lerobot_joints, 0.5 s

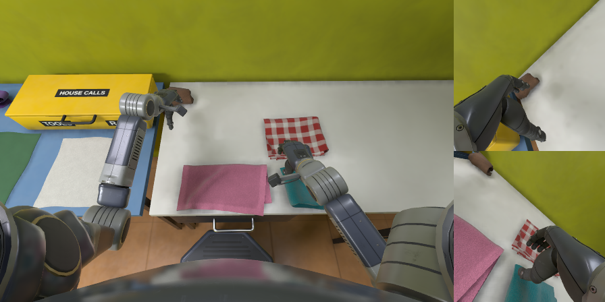R joints -56 -33 36 119 -1 -48 28, 387 -189 853, 18 2 -98, 98 9 18, 50, tips 15 14 125, 21 79 125, 4 79 125, -13 80 121, -28 82 110. L joints 33 24 -41 86 16 -60 -1, 579 190 867, 12 -2 -99, -98 17 -12, 96, tips 15 12 123, 21 -102 125, 4 -106 125, -13 -107 122, -28 -104 102. Torso joints 633. Base. Head 0 62. Camera 97 0 1475, 47 0 -88, 0 -100 0
{"right_j1.pos": -55.7, "right_j2.pos": -33.1, "right_j3.pos": 35.9, "right_j4.pos": 119.4, "right_j5.pos": -1.1, "right_j6.pos": -47.6, "right_j7.pos": 27.5, "right_grip.pos": 52, "right_thumb_x.pos": 15.0, "right_thumb_y.pos": 14.1, "right_thumb_z.pos": 124.7, "right_index_x.pos": 21.1, "right_index_y.pos": 79.3, "right_index_z.pos": 125.4, "right_middle_x.pos": 4.0, "right_middle_y.pos": 79.4, "right_middle_z.pos": 125.3, "right_ring_x.pos": -12.6, "right_ring_y.pos": 79.8, "right_ring_z.pos": 121.3, "right_little_x.pos": -27.5, "right_little_y.pos": 81.9, "right_little_z.pos": 109.5, "left_j1.pos": 33.2, "left_j2.pos": 23.5, "left_j3.pos": -41.0, "left_j4.pos": 85.7, "left_j5.pos": 16.3, "left_j6.pos": -59.6, "left_j7.pos": -0.9, "left_grip.pos": 100, "left_thumb_x.pos": 14.6, "left_thumb_y.pos": 12.3, "left_thumb_z.pos": 122.6, "left_index_x.pos": 21.1, "left_index_y.pos": -101.8, "left_index_z.pos": 125.5, "left_middle_x.pos": 4.2, "left_middle_y.pos": -106.0, "left_middle_z.pos": 125.3, "left_ring_x.pos": -13.0, "left_ring_y.pos": -106.7, "left_ring_z.pos": 121.7, "left_little_x.pos": -28.4, "left_little_y.pos": -104.4, "left_little_z.pos": 102.0, "t1.pos": 632.6, "forward.pos": 0.0, "left.pos": 0.0, "turn_left.pos": 0.0, "pan.pos": -0.1, "tilt.pos": 62.0}

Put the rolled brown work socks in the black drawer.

{"right_j1.pos": -55.6, "right_j2.pos": -33.2, "right_j3.pos": 35.6, "right_j4.pos": 119.3, "right_j5.pos": -1.2, "right_j6.pos": -47.4, "right_j7.pos": 27.7, "right_grip.pos": 53, "right_thumb_x.pos": 15.1, "right_thumb_y.pos": 13.9, "right_thumb_z.pos": 124.7, "right_index_x.pos": 21.0, "right_index_y.pos": 79.6, "right_index_z.pos": 125.3, "right_middle_x.pos": 4.1, "right_middle_y.pos": 79.5, "right_middle_z.pos": 125.3, "right_ring_x.pos": -12.6, "right_ring_y.pos": 79.9, "right_ring_z.pos": 121.3, "right_little_x.pos": -27.6, "right_little_y.pos": 82.1, "right_little_z.pos": 109.5, "left_j1.pos": 21.7, "left_j2.pos": 42.1, "left_j3.pos": -39.3, "left_j4.pos": 58.6, "left_j5.pos": 21.7, "left_j6.pos": -49.1, "left_j7.pos": 5.0, "left_grip.pos": 100, "left_thumb_x.pos": 14.7, "left_thumb_y.pos": 12.4, "left_thumb_z.pos": 122.6, "left_index_x.pos": 21.3, "left_index_y.pos": -105.8, "left_index_z.pos": 123.9, "left_middle_x.pos": 4.2, "left_middle_y.pos": -106.2, "left_middle_z.pos": 125.3, "left_ring_x.pos": -12.9, "left_ring_y.pos": -106.6, "left_ring_z.pos": 121.7, "left_little_x.pos": -28.3, "left_little_y.pos": -104.9, "left_little_z.pos": 102.6, "t1.pos": 633.6, "forward.pos": 0.0, "left.pos": 0.0, "turn_left.pos": 0.0, "pan.pos": -0.1, "tilt.pos": 61.9}
